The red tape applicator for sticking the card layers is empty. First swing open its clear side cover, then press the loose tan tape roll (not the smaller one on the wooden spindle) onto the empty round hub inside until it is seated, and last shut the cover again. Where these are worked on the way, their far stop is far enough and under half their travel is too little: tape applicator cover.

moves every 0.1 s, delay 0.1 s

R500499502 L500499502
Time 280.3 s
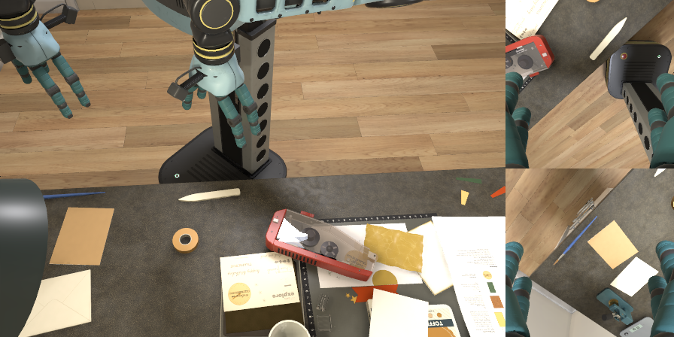C554 R410628390500600500575500434112t519434631i519566631m481566631r481434631e392574465 L486630375500600500425500566112t519566631i519434631m481434631r481566631e556583406

L502501501500498500500
L505504499499493500500
L511510496498485500500
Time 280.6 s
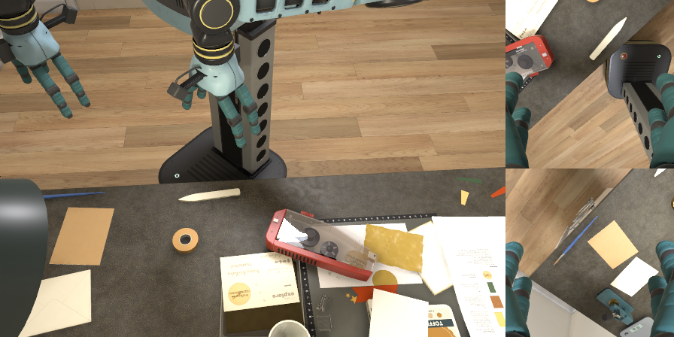C554 R410628390500600500575500434112t519434631i519566631m481566631r481434631e392574465 L486630375500600500425500566112t519566631i519434631m481434631r481566631e556583406

L517517493498477501500
R500500502 L523524490497469501500
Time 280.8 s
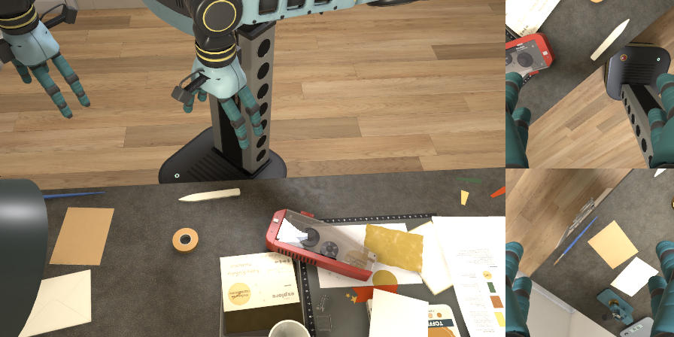C554 R410628390500600500575500434112t519434631i519566631m481566631r481434631e392574465 L487631375500600500423500563112t519566631i519434631m481434631r481566631e556583408

L528528487496462501500
L531531486496458501500
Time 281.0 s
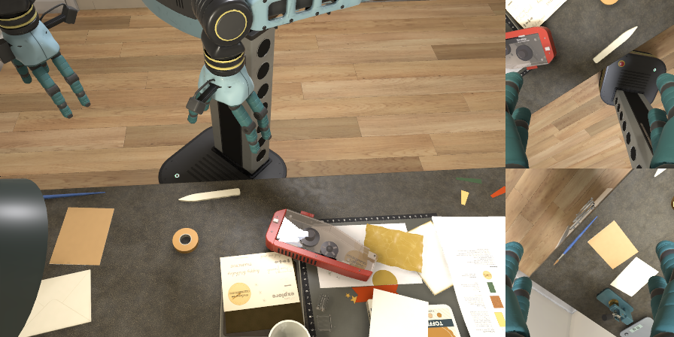C554 R410628390500600500575500434112t519434631i519566631m481566631r481434631e392574465 L491635373499600498412500548112t519566631i519434631m481434631r481566631e558582411

L532532485496456501500
L532533485496455501500
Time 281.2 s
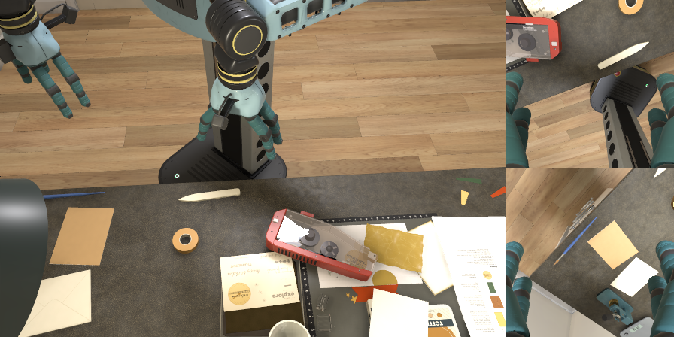C554 R410628391500600500575500434112t519434631i519566631m481566631r481434631e392574465 L496640370499600496404500527112t519566631i519434631m481434631r481566631e559580416

L533533485495455501500
L533532485495455501500
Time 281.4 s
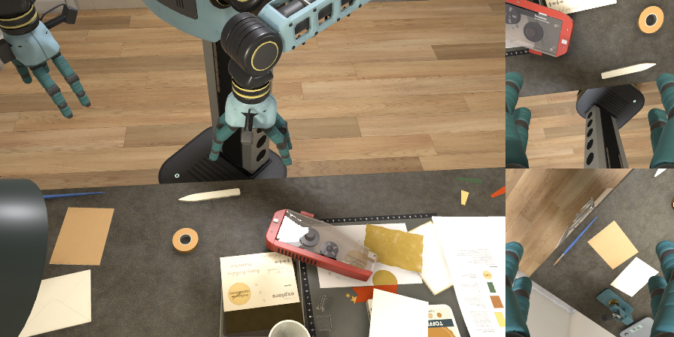C554 R410628391500600500575500434112t519434631i519566631m481566631r481434631e392574465 L501646367500600495400500502112t519566631i519434631m481434631r481566631e559578419

L532532485495456501500
L532533485495456501500
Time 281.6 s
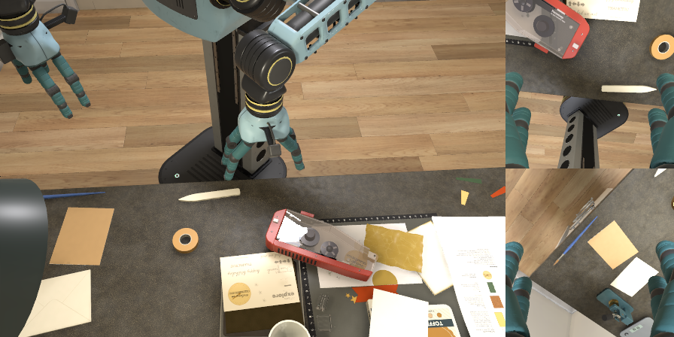C554 R410628390500600500575500434112t519434631i519566631m481566631r481434631e392574465 L506651364501600492403499476112t519566631i519434631m481434631r481566631e558576421

L532534484495455501500
L533539484496456501500
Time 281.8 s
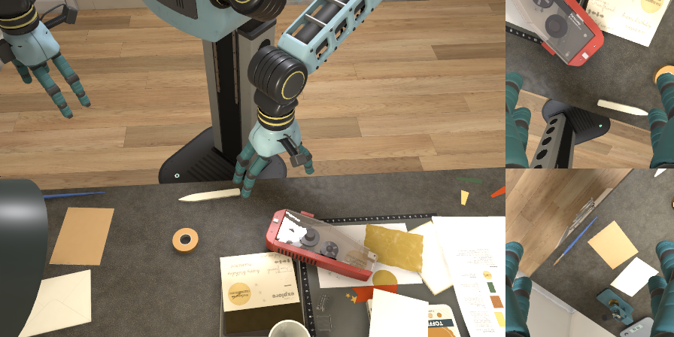C554 R410628391500600500575500434112t519434631i519566631m481566631r481434631e392574465 L512657362502600490412497453112t519566631i519434631m481434631r481566631e558574421

L534546483496456501500
L531551485496462501500
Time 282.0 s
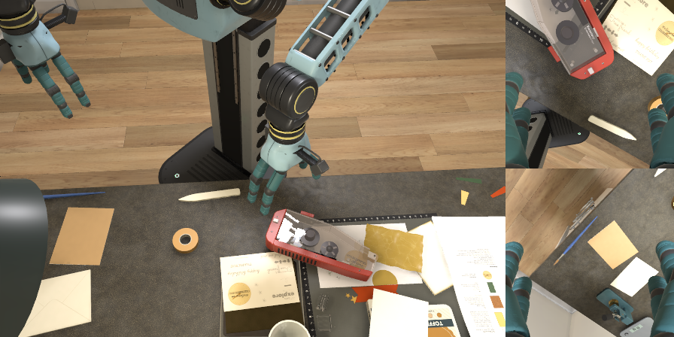C554 R410628391500600500575500434112t519434631i519566631m481566631r481434631e392574465 L517663359504599489426495432112t519566631i519434631m481434631r481566631e557574420

L527553487497470500500
L520545491497479500500
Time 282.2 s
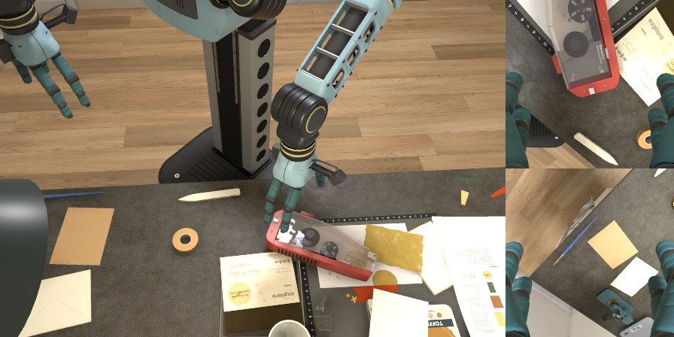C554 R410628391500600500575500434112t519434631i519566631m481566631r481434631e392574465 L522671356506599488445493417112t519566631i519434631m481434631r481566631e556575416

L514535494498486499500
L508521497
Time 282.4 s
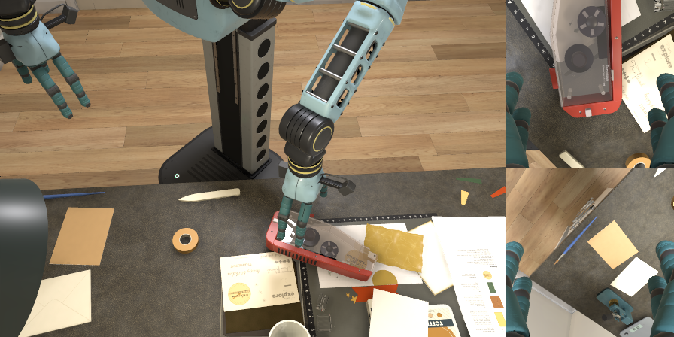C554 R410628390500600500575500434112t519434631i519566631m481566631r481434631e392574465 L526680354507599488457492410112t519566631i519434631m481434631r481566631e555577411

L503511500
L501503501499499500500
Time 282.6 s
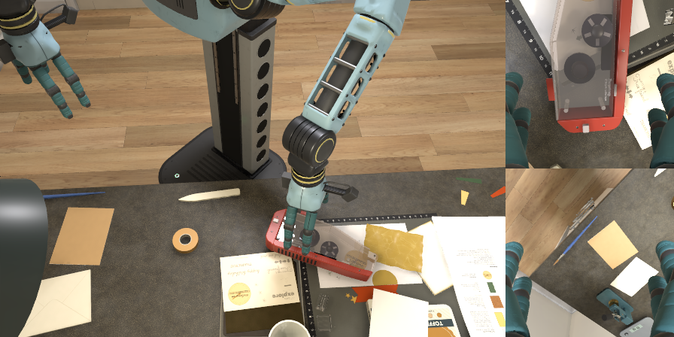C554 R410628390500600500575500434112t519434631i519566631m481566631r481434631e392574465 L528684353508599488462492408112t519566631i519434631m481434631r481566631e555579409

hold
hold
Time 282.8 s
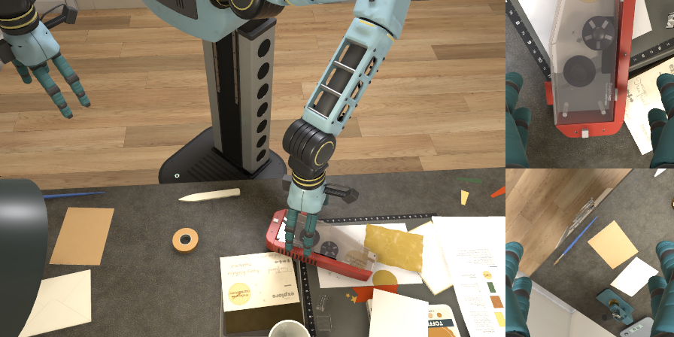C554 R410628391500600500575500434112t519434631i519566631m481566631r481434631e392574465 L528685353508599487463491408112t519566631i519434631m481434631r481566631e555580408

L500499501500500500500
hold
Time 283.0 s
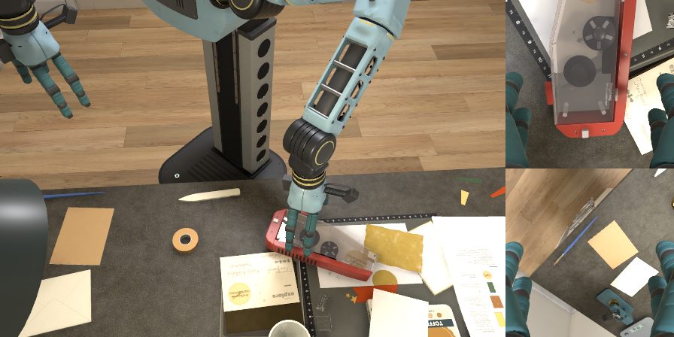C554 R410628391500600500575500434112t519434631i519566631m481566631r481434631e392574465 L529685353508599487463491407112t519566631i519434631m481434631r481566631e555579408

L500501501500500499500
L501505501499500496500
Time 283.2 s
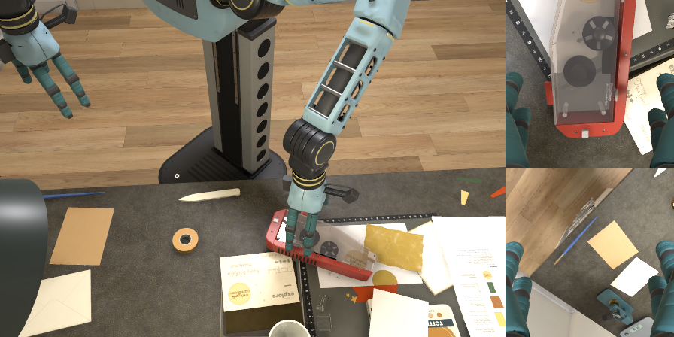C554 R410628390500600500575500434112t519434631i519566631m481566631r481434631e392574465 L529685353508599487463491407112t519566631i519434631m481434631r481566631e555580408

L502511500498500494500
L503518499497500491500
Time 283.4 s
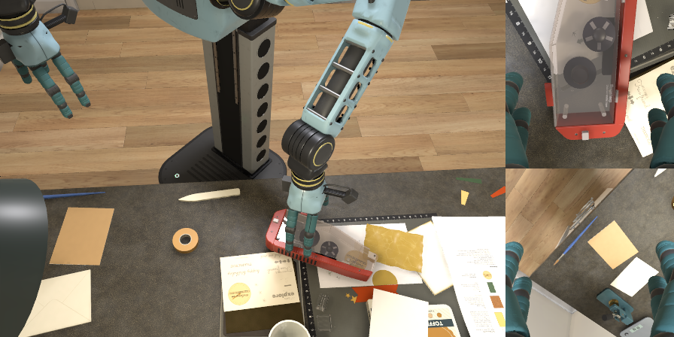C554 R410628391500600500575500434112t519434631i519566631m481566631r481434631e392574465 L529686353510599487463492408112t519566631i519434631m481434631r481566631e555580408

L503524499496500491500
L503526499496500492500
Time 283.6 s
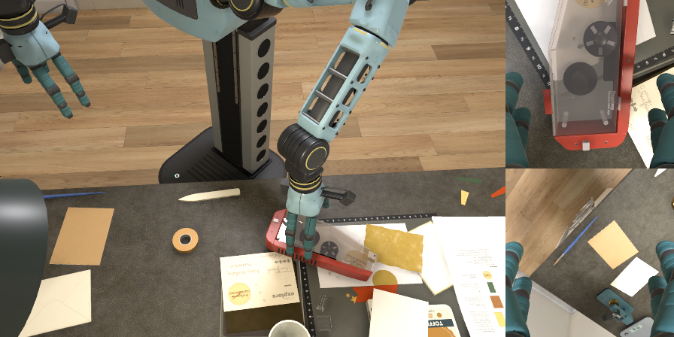C554 R410628391500600500575500434112t519434631i519566631m481566631r481434631e392574465 L529689352515598486463492408112t519566631i519434631m481434631r481566631e554581405

L502526500497500494500
L502520501498500496500
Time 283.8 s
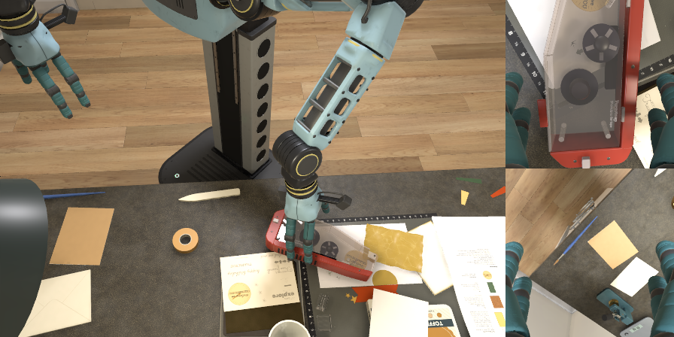C554 R410628390500600500575500434112t519434631i519566631m481566631r481434631e392574465 L530693352519597484462492408112t519566631i519434631m481434631r481566631e553584402

L501514502
L501507501
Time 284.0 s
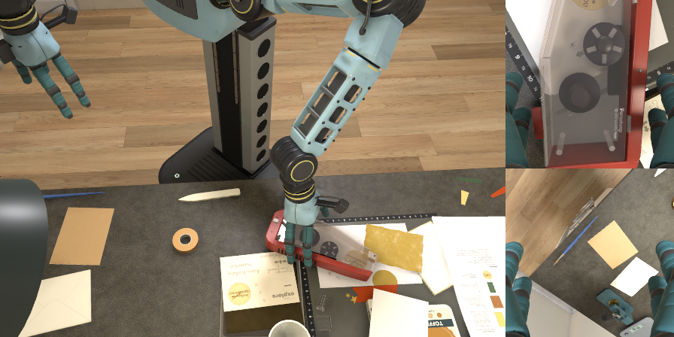C554 R410628390500600500575500434112t519434631i519566631m481566631r481434631e392574465 L530697352522596483462492408112t519566631i519434631m481434631r481566631e553587400

hold
hold
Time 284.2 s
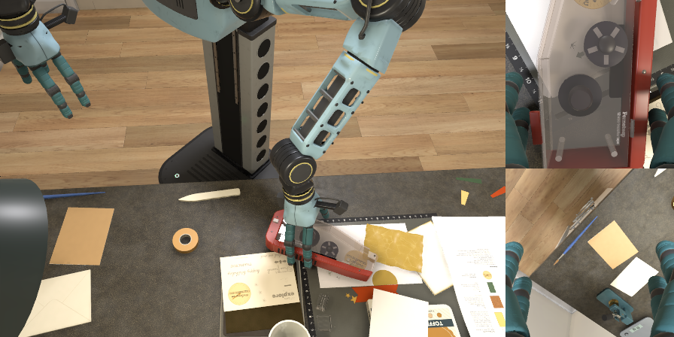C554 R410628390500600500575500434112t519434631i519566631m481566631r481434631e392574465 L530699352522596482462492408112t519566631i519434631m481434631r481566631e553588399

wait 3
L500499502
L500498503
hold
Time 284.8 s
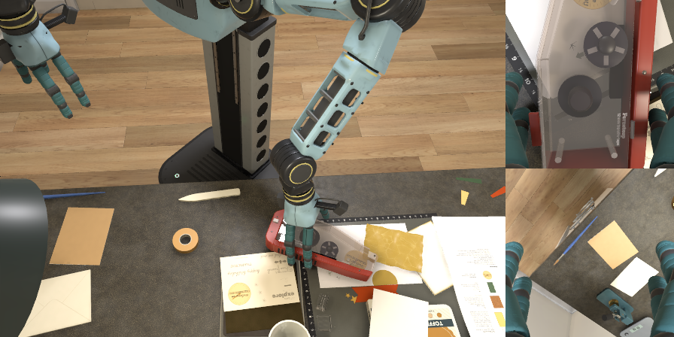C554 R410628390500600500575500434112t519434631i519566631m481566631r481434631e392574465 L531699352522596482462492408112t519566631i519434631m481434631r481566631e553589399

hold
hold
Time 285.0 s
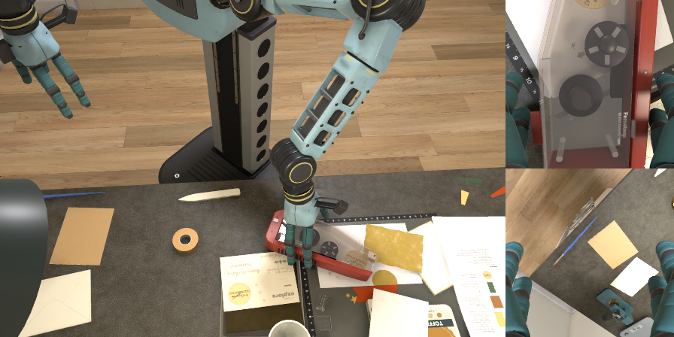C554 R410628390500600500575500434112t519434631i519566631m481566631r481434631e392574465 L531699352522596482462492408112t519566631i519434631m481434631r481566631e553588399

Lt500499500i500501500m500501500r500499500
Lt500488500i500512500m500512500r500488500
Lt500488500
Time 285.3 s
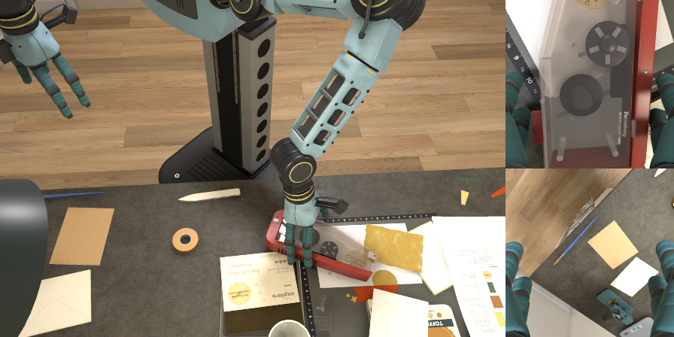C554 R410628390500600500575500434112t519434631i519566631m481566631r481434631e392574465 L531699352522596482462492408112t519566631i519434631m481434631r481566631e553588399

Lt500489500i500511500m500511500r500501500
Lt500503500i500511500m500497500
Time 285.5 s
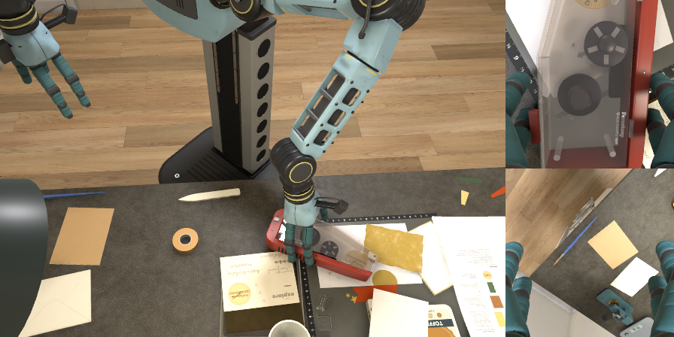C554 R410628390500600500575500434112t519434631i519566631m481566631r481434631e392574465 L531699352522596482462492408099t519557631i519442632m481441631r481559631e553588399

Li500511500
Lt500492501i500507501m500512502r500488502
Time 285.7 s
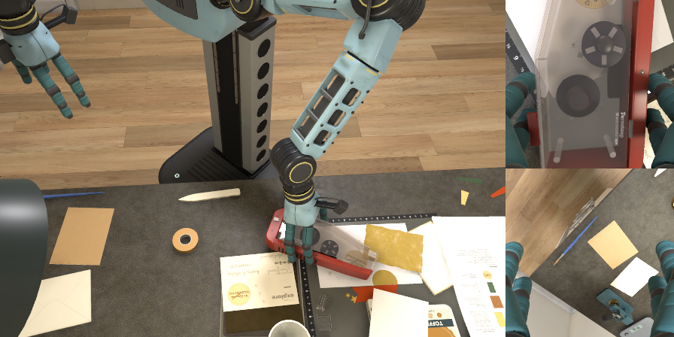C554 R410628390500600500575500434112t519434631i519566631m481566631r481434631e392574465 L531699352522596482462492408093t519557631i519448631m481441631r481563631e553588399

Lt500477501i500523500m500533501r500468503
Lt500466499i500541495m500549496r500451499
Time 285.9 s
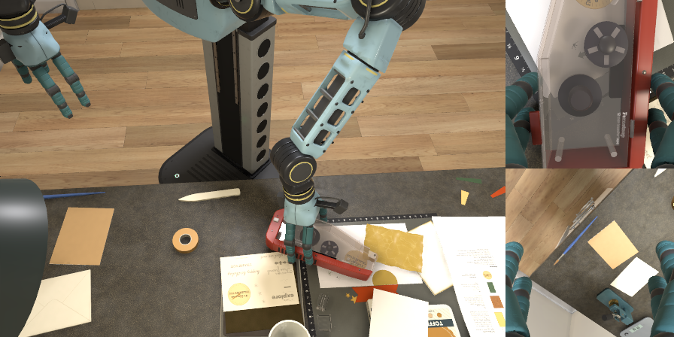C554 R410628391500600500575500434112t519434631i519566631m481566631r481434631e392574465 L531699352522596482462492408091t519558631i519451631m481441631r481562632e553588399

Lt500466498i500547491m500550494r500452497
Lt500467499
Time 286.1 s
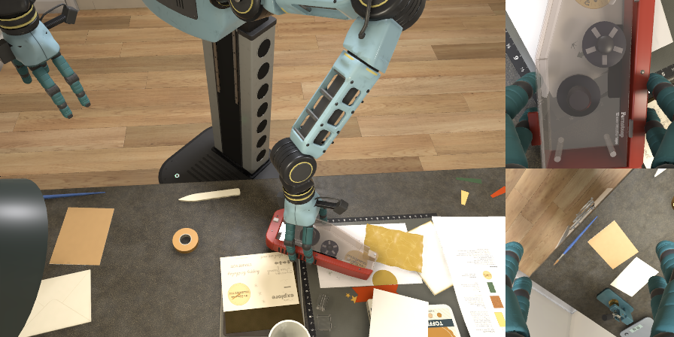C554 R410628390500600500575500434112t519434631i519566631m481566631r481434631e392574465 L531699352522596482462492408087t519555631i519452632m481446631r481557632e553588399

hold
Lm500548495
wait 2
L500499501503500504500
L501500500506500509500
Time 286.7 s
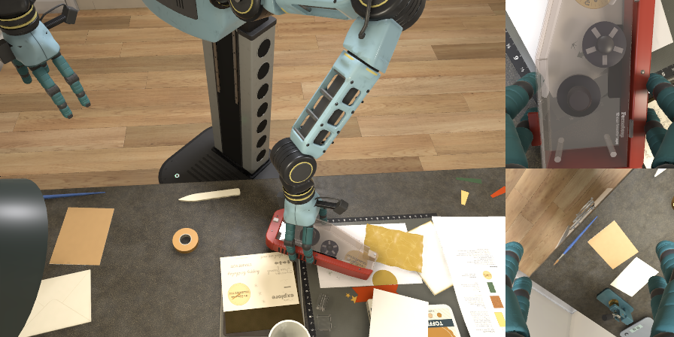C554 R410628390500600500575500434112t519434631i519566631m481566631r481434631e392574465 L531699352522596482462492408087t519555631i519452632m481446631r481557632e553588399

L502499500509500514500
L502500500511500517500
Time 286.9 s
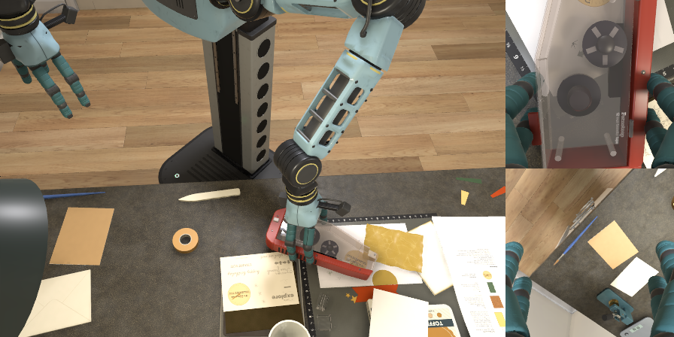C554 R410628391500600500575500434112t519434631i519566631m481566631r481434631e392574465 L531698352517597486462493408087t519555631i519452632m481446631r481557632e553588400

L503500499512500518500
L502501499512500519500
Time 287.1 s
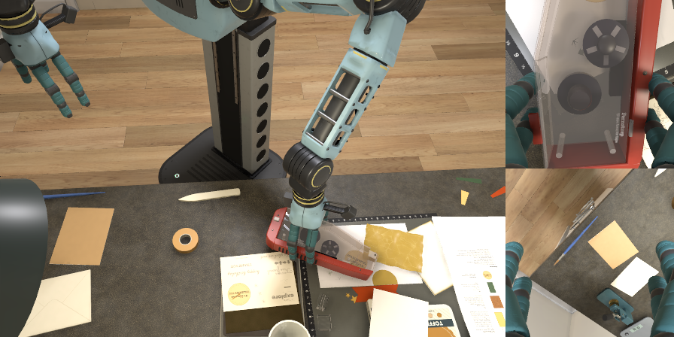C554 R410628391500600500575500434112t519434631i519566631m481566631r481434631e392574465 L531698352509599491463495407086t519555631i519453632m481446631r481557632e554587401

L501501499509500514500
L500502500505500509500
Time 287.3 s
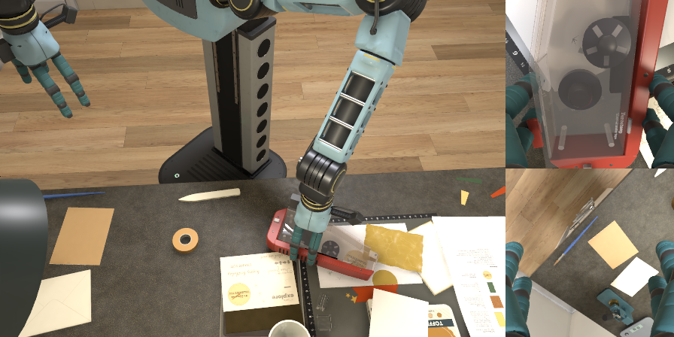C554 R410628391500600500575500434112t519434631i519566631m481566631r481434631e392574465 L531698352499600497463497407086t519555631i519453632m481448631r481557632e555588402

Li500545492m500542496
Li500544493
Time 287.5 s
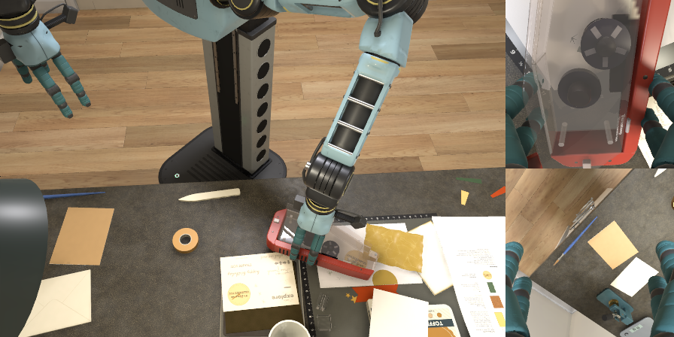C554 R410628391500600500575500434112t519434631i519566631m481566631r481434631e392574465 L531698351495600499463498407086t519554631i519452632m481451632r481556632e555589402

hold
Li500546492
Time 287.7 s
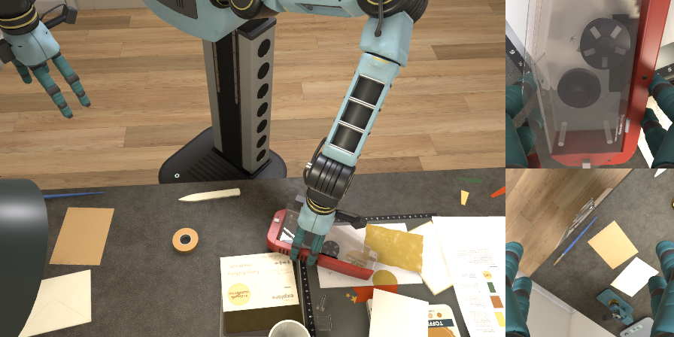C554 R410629391500600500575500434112t519434631i519566631m481566631r481434631e392574465 L531698351495600499463497407086t519553631i519451632m481450632r481555632e556589402

L500499501500500500500
hold
hold
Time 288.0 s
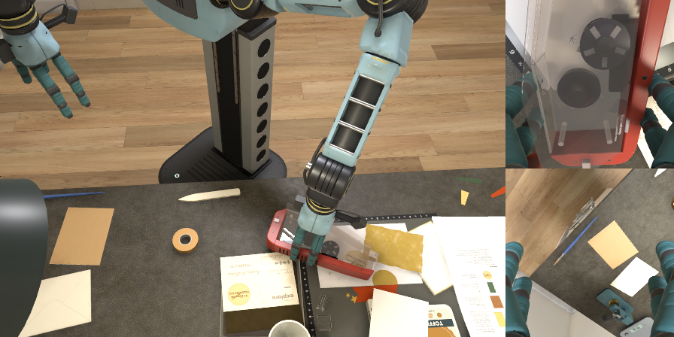C554 R410628391500600500575500434112t519434631i519566631m481566631r481434631e392574465 L531698351495600499463497407086t519553631i519451632m481450632r481555632e556589402

hold
Lt500471500i500542494m500537497r500460499
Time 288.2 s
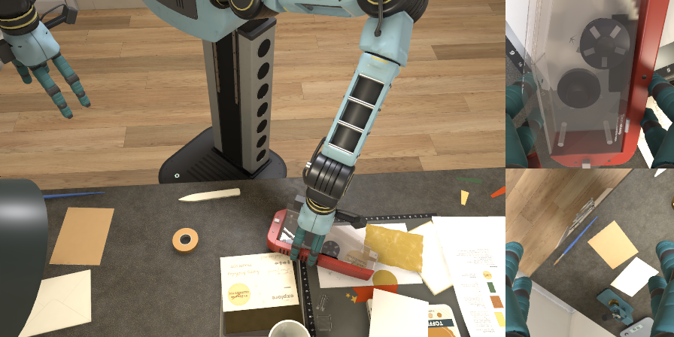C554 R410628391500600500575500434112t519434631i519566631m481566631r481434631e392574465 L531698351496600499463497407086t519553631i519451632m481450632r481555632e555589402

Lt500487501i500519500m500517501r500482502
Lt500501500i500499500m500499500r500501500
Lt500503500i500498500m500498500r500503500
Lt500504500i500496500m500496500r500504500
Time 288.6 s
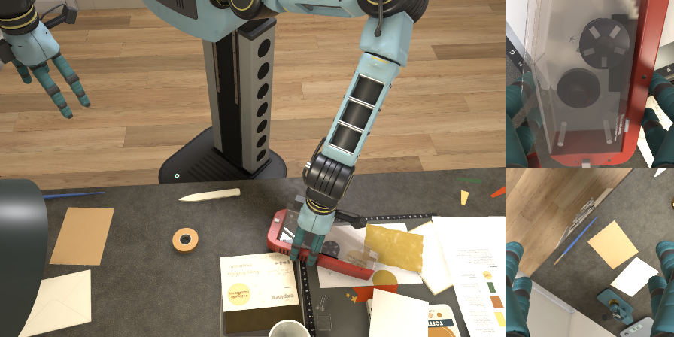C554 R410628390500600500575500434112t519434631i519566631m481566631r481434631e392574465 L531698351495600499463497407090t519555630i519449632m481448632r481557632e555589402

Lt500508500i500490500m500491500r500507500
Li500490499m500490499r500507499
